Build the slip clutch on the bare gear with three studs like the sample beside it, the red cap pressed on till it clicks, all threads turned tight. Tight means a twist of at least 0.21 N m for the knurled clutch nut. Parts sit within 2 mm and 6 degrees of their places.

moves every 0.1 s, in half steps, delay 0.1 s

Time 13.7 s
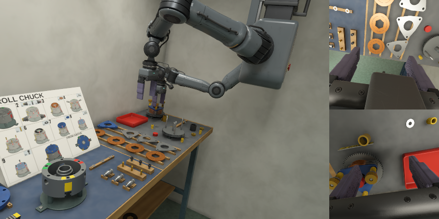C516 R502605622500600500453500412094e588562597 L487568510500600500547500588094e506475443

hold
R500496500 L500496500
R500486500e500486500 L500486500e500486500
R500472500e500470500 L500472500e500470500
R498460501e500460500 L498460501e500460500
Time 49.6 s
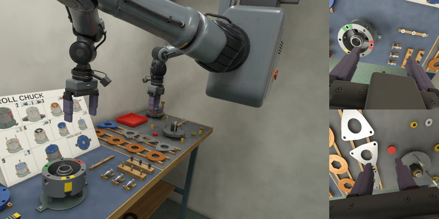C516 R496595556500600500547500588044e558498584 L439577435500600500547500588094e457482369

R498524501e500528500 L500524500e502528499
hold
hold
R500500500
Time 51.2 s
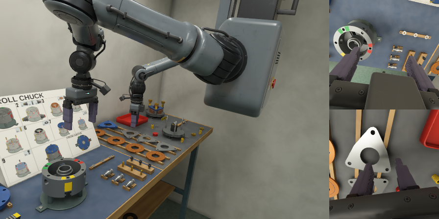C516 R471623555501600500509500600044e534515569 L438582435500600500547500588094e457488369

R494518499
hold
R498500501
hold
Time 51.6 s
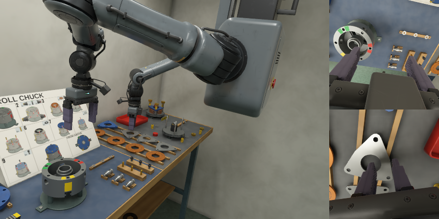C516 R470627555500600500506500600033e532518566 L439582435500600500547500588094e457488369

hold
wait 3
R503500500
hold
hold
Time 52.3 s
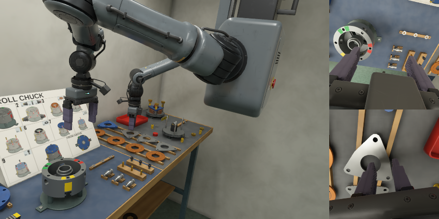C516 R470627555500600500506500600033e532518566 L439582435500600500547500588094e457488369

hold
R498514501
R497526500
R499526498
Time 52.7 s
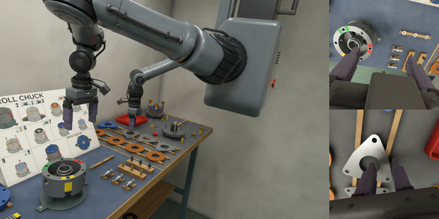C516 R470629555500600500506500600033e532519565 L439582436500600500547500588094e457488369

R499518498498498501484
R500512500
R500504500500500500500
R500500500
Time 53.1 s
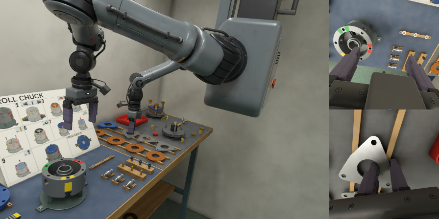C516 R470632555500600500506500600023e531522564 L439582436500600500547500588094e457488369

R499498498
R495486491
R488474476
R471472446500500500490
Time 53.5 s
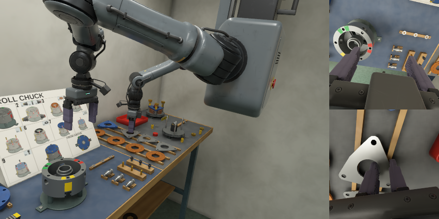C516 R469630554500600500506500600024e531521564 L439582435500600500547500588094e457488369

R456476417
R450478399
R452480402500498500500
R464492429
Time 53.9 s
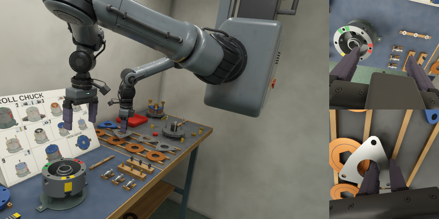C516 R460625535500600500506500600023e523520555 L438582435500600500547500588094e457488369

R478504458
R492506484
R499502496498500501500
hold
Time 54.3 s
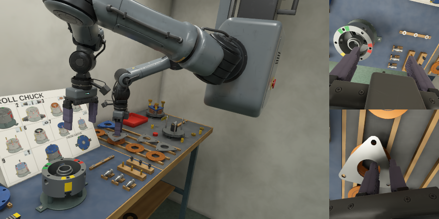C516 R456626527500600500505500600023e518522546 L439582435500600500547500588094e457488369

hold
R500514500
R500526500
R503526500
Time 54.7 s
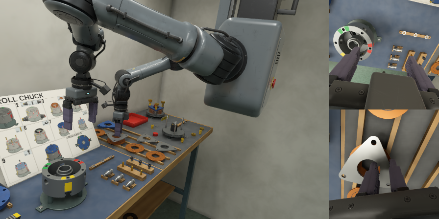C516 R456628527500600500505500600023e518522546 L438582436500600500547500588094e457488369

R500518500
hold
hold
R500500500
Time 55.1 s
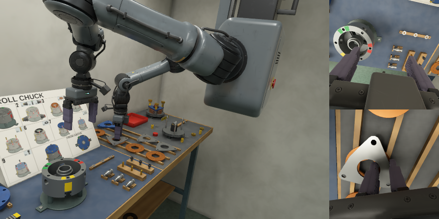C516 R456631527500600500505500600023e518525545 L439582435500600500547500588094e457488369

hold
R501500502500502500510
R500500500500502500508
R500500500500500500500
hold
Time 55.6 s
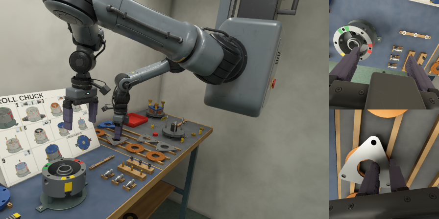C516 R456631527500600500506500600023e518525545 L439582435500600500547500588094e457488369

hold
hold
R500498500
R497488497500506500500
R494478492500516500500e495482497
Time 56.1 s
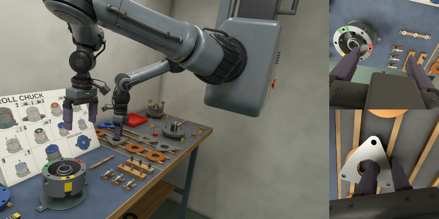C516 R456631527500600500506500600031e518525545 L439582435500600500547500588094e457488369

R486480483500536500500e495492488
R482488476500552500540
R485494476500548500540
R489496483500534500540
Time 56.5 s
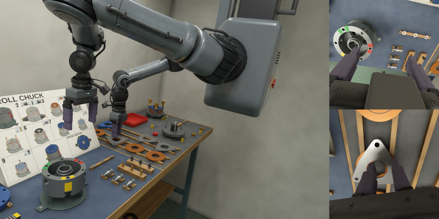C516 R453627524500600500530500595031e516524543 L438582436500600500547500588094e457488369

R494498492500518500540
R499500496500506500540
R500500500500500500533
hold
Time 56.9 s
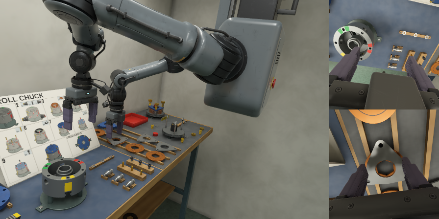C516 R452627521500600500546500589076e516526541 L439582435500600500547500588094e457488369

hold
hold
R500514500500502500500
R500526500
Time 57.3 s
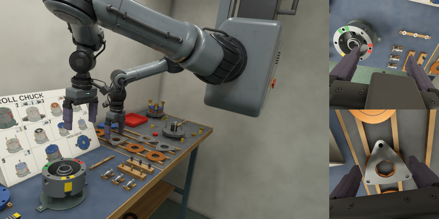C516 R452627521500600500545500589094e516526540 L439582435500600500547500588094e457488369

R502526499
R500520500
hold
R500504500
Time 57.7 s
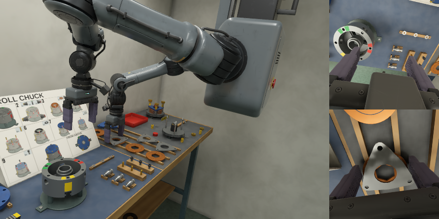C516 R452632521500600500546500589094e515529538 L439582435500600500547500588094e457488369

hold
R500500500500500500489
hold
hold
hold
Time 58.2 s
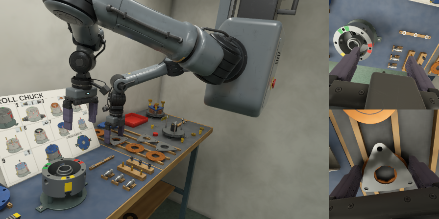C516 R452632521500600500546500589093e515529538 L439582435500600500547500588094e457488369

hold
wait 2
R500500500502500499490
hold
R500500500500500500500
